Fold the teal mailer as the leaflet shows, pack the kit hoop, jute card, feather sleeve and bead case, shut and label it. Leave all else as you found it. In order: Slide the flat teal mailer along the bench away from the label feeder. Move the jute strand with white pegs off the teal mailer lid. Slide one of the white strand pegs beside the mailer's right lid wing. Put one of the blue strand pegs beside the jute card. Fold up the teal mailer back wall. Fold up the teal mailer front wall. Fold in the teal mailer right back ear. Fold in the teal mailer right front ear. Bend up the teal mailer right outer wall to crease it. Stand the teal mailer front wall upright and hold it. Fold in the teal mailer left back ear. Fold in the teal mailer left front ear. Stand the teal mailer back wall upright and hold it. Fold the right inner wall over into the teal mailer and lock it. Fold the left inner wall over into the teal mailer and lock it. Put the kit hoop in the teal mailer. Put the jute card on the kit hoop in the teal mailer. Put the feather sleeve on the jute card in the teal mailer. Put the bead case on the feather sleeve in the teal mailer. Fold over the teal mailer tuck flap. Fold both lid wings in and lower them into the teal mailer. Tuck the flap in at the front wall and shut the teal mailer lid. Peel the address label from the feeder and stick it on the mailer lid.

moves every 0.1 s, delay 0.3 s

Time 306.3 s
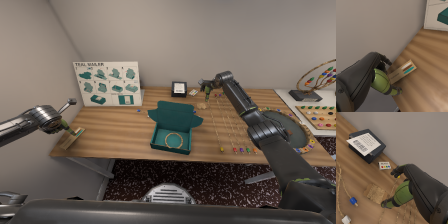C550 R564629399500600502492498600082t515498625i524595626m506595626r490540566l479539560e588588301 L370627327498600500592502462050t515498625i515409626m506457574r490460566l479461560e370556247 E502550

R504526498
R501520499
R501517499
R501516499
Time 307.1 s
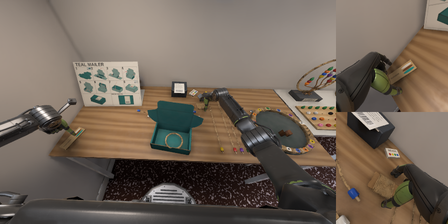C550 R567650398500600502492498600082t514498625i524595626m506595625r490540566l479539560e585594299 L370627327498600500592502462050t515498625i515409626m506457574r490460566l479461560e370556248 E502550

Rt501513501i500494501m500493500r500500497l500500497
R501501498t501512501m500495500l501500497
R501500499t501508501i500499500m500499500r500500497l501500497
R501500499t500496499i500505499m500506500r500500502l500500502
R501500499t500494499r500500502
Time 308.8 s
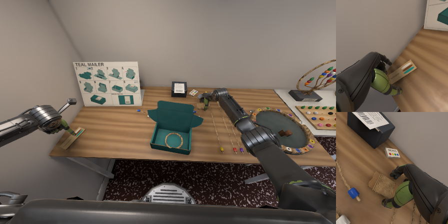C550 R567650398500600502492498600067t515504624i524587625m506587625r490540566l479539560e585594299 L370627327498600500592502462050t515498625i515409626m506457574r490460566l479461560e370556248 E502550

Rt500506500i500495500m500495500
Ri500495500m500495500
Rt500501501i500495500m501500500
Rt500503501i500499500m500499500
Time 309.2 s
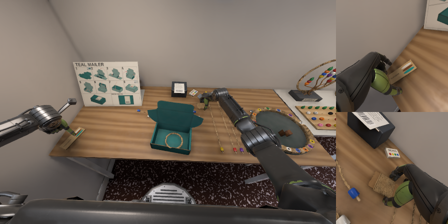C550 R567650398500600502492498600057t515509624i524582625m506581625r490540566l479539560e585594299 L370627327498600500592502462050t515498625i515409626m506457574r490460566l479461560e370556248 E502550

Rt501508500i500499500m500498499r500500499l500500499
Rt501513499i500496499m500495499r500500497l501500497
Rt501514499m500494499
Ri499494499r500500497
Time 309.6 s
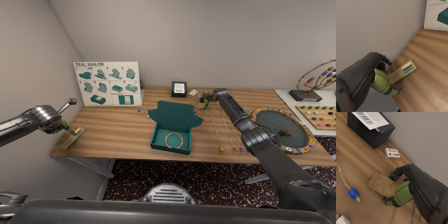C550 R567650398500600502492498600056t515509625i524579626m506580625r490540566l479539560e585594299 L370627327498600500592502462050t515498625i515409626m506457574r490460566l479461560e370556248 E502550

Rt501513499m500493499r500500497l501500497
Rm500494499
Rr500500497
Rr500500497l500500498
R501498499
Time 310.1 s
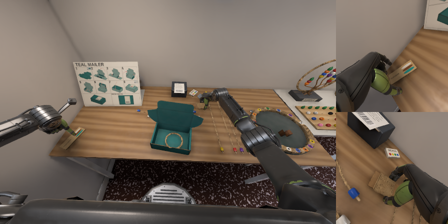C550 R567650398500600502492498600053t515511624i523579625m506579625r490540562l479539556e585594299 L370627327498600500592502462050t515498625i515409626m506457574r490460566l479461560e370556248 E502550

R501488499
R501475499t500513499r500501498l500501498e509492501
R501461499e512488502
R501454498e512486503
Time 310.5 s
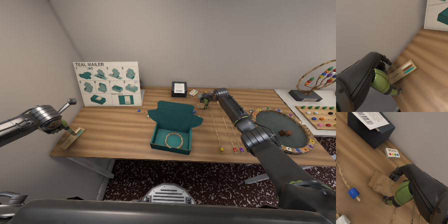C550 R567649397500600501492499600053t515511624i523579625m506579625r490540559l479539553e585594298 L370627327498600500592502462050t515498625i515409626m506457574r490460566l479461560e370556247 E502550

R501452493500498500500r499501499l500501499
R501456486500496500500
R502471472500493500500
R503487458499489500500r500502499l500501500
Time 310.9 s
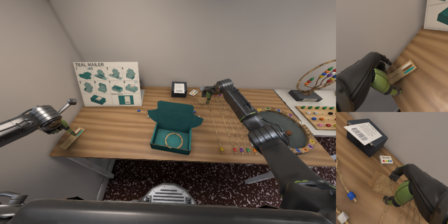C550 R568631397500600502491498600053t515511624i523579625m506579625r490541557l479540551e592589298 L370628327498600500592502462050t515498625i515409626m506457574r490460566l479461560e370556247 E502550

R503497451499487500500
R503499450499486500500
R503500450499486501500
R502501450499486501500
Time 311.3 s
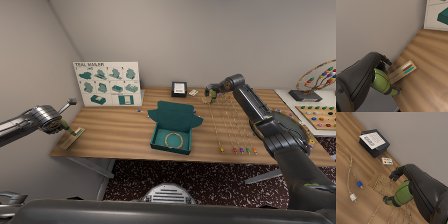C550 R568623382501600502477498597053t515511624i523579625m506579625r490543556l478542551e604591289 L370628327498600500592502462050t515498625i515409626m506457574r490460566l479461560e370556247 E502550

R502501450499486500500
R502500450499487500500
R503500451499487501500
R503501450499486501500
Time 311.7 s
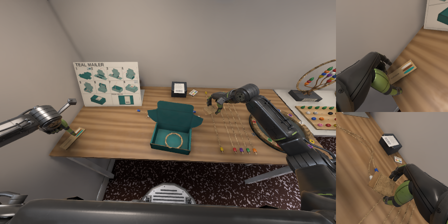C550 R569623361500600502458499591053t515511624i523579625m506579625r490543556l478542551e616591274 L370628327498600500592502462050t515498625i515409626m506457574r490460566l479461560e370556248 E502550

R502500450499486500500
R501500450499486500500e523472466
R496500452499485501500
R489500454499485501500
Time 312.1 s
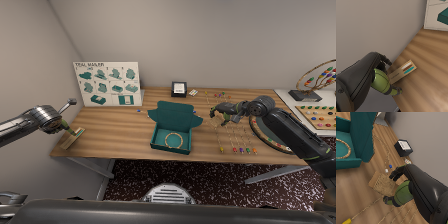C550 R570623342500600501443499582053t515511624i523579625m506579625r490543556l478542551e624587262 L370628327498600500592502462050t515498625i515409626m506457574r490460566l479461560e370556248 E502550

R477500463500484500500
R465500474500484500500
R457499488499487500500
R454499500499490500500
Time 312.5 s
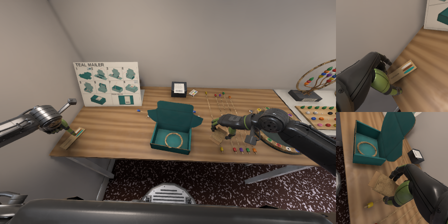C550 R565623321500600501424499566053t515511624i523579625m506579625r490543556l478542551e633575249 L370627328498600500592502462050t515498625i515409626m506457574r490460566l479461560e369557248 E502550

R453499508500491500500
R453499511500492501500
R454499511500493501500
R454499510500493500500
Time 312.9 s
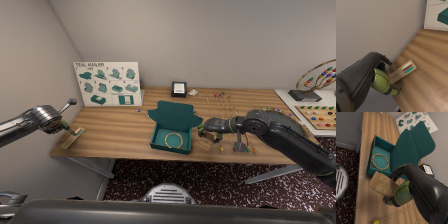C550 R545623319500600501414500552053t515511624i523579625m506579625r490543556l478542551e623589261 L370628327498600500592502462050t515498625i515409626m506457574r490460566l479461560e370557248 E502550

R454499510500493500500
R454499511500493500500
R454499511500493500500
R457498510500493500500
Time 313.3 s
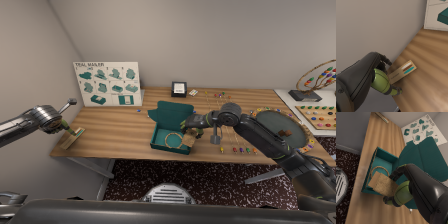C550 R525623324500600500409500542053t515511624i523579625m506579625r490543556l478542551e608599277 L370628327498600500592502462050t515498625i515409626m506457574r490460566l479461560e370557248 E502550

R474499505
R492499501501499501500
hold
hold
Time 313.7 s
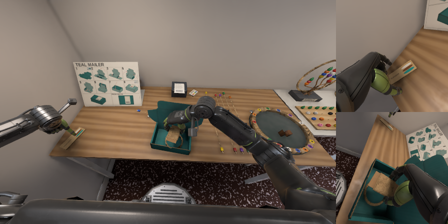C550 R508623328501600499406501534053t515511624i523579625m506579625r490543556l478542551e593601288 L371628327498600500592502462050t515498625i515409626m506457574r490460566l479461560e370557248 E502550

hold
hold
Li501499500m500500501
Lt500504500i502495500m499499512
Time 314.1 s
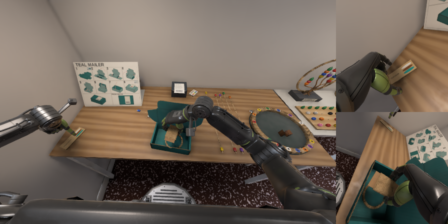C550 R508623328500600500406500534053t515511624i523579625m506579625r490543556l478542551e593601288 L370627327498600500592502462050t515498625i515409626m506457574r490460566l479461560e370557248 E502550

Lt500509499i505490499m498486534
Lt500512499i506488499m499463547
Lt500511498i507490498m501443537
Li504495499m502456517
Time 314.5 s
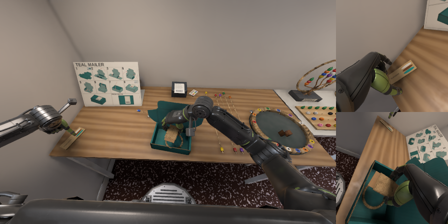C550 R508623328500600500406500534053t515511624i523579625m506579625r490543556l478542551e593601288 L371628327498600500592502462057t515502625i517404626m505456589r490460566l479461560e370557248 E502550

Lm501473502
Lm500488499
hold
hold
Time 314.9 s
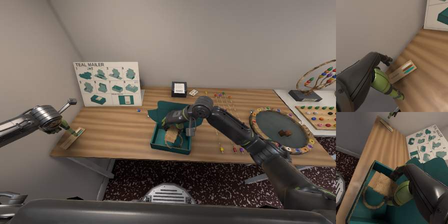C550 R508623328500600500406500534053t515511624i523579625m506579625r490543556l478542551e593601288 L370628327498600500592502462096t515512623i523396625m506401625r490460566l479461560e370557248 E502550

hold
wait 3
R503513499500497500500
R504528500500494500500
R505535500500493500500
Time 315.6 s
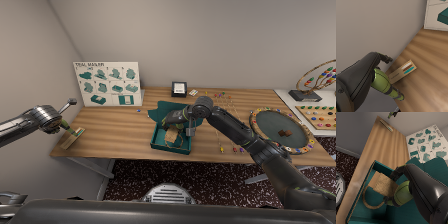C550 R508623328500600500406500534053t515511624i523579625m506579625r490543556l478542551e593601288 L370628327498600500592502462096t515512623i523396625m506394625r490460566l479461560e370557248 E502550

R504533500500493500500
R504529500500495500500
R503524500500497500500
R502518500
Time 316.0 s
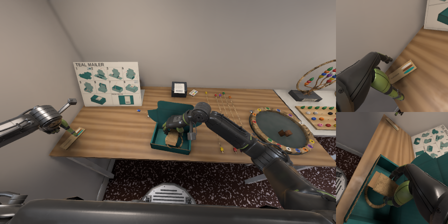C550 R509637329500600500403500525053t515511624i523579625m506579625r490543556l478542551e594604284 L370628327498600500592502462096t515512623i523396625m506394625r490460566l479461560e370557248 E502550

R500513499
R500507499
R501502499
hold
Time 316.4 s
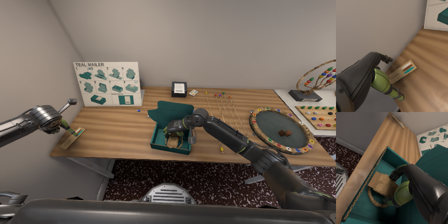C550 R510645329500600500402500522053t515511624i523579625m506579625r490543556l478542551e594606282 L370628327498600500592502462096t515512623i523396625m506394625r490460566l479461560e370557248 E502550

hold
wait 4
Rt500512499i500495500m500495499 L495501500500499500500t500496501i500502500m500503500
R501496499t500505500i500498500m500498500 L489503501500497500500t500490501i500512500m500513500
R501480499t500499500i500501500m500501500 L487504502500496500500t500491501
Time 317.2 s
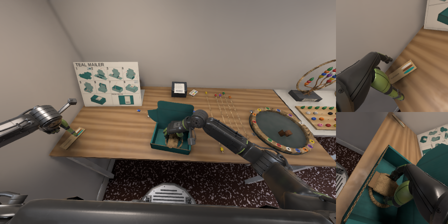C550 R510646329500600500403500522053t515511624i523579625m506579625r490543556l478542551e594607282 L370628327498600500592502462096t515512623i523396625m506394625r490460566l479461560e370557248 E502550

R501463499t500497500i500503500m500502500 L487504502501497500500t500493500m500506500
R502455499t500496500i500504500m500504500 L492502501t500494500i501501499m500504500
R506456496500501500500t500492500i500509500m500510500r500499502l500499501 L498500499500499501500i500501500
R519464488501504501500t500495500m500508500r500498506l500500503 Lt500490501i500504501m500507500r500500498l500500498
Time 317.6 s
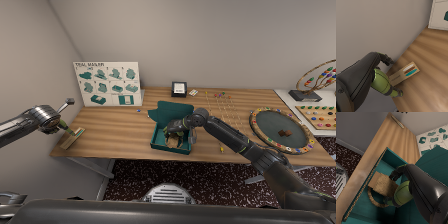C550 R510638329500600500403500522057t515509624i524581625m506581625r490543556l478542551e595604284 L365630328499600500594501466080t515502624i523408625m506406625r490460566l479461560e370559248 E502550

R533474479501508502500r500499505l500499504 Lt500499500i500500501m500501500r500499500l501500500
R543484473501510502500r500499503l501498506 Li500499500r500500501
R547490473501512502500r500500502 Lr500500501l500500501
R548493482501515502500r500500502l500500502 L501498499
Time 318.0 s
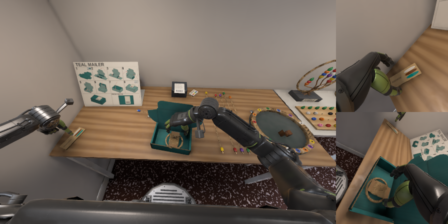C550 R518623324499600501404499528071t515503625i524589625m506590625r490541561l478541554e603599282 L364630328498600500594502467069t515495625i523410626m506411625r490460565l479461559e371560248 E502550

R548494492502517503500r500500502l500500502
R545495503502517503500r500500502
R542497511502518503500r500500502
R540497516502518503500r500500502
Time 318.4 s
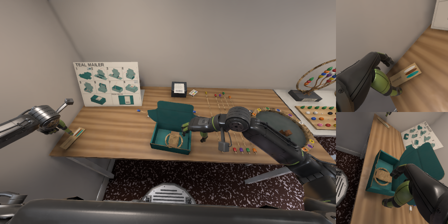C550 R535620318496600504411495545071t515503624i524590625m506590625r490541563l478540558e617594269 L364630328498600500594502467074t515498624i523409625m506409625r490460566l478461560e370560248 E502550

R539497517502518503500
R539497518503518503500r500499501
R539497518503519503500
R539497518502519503500
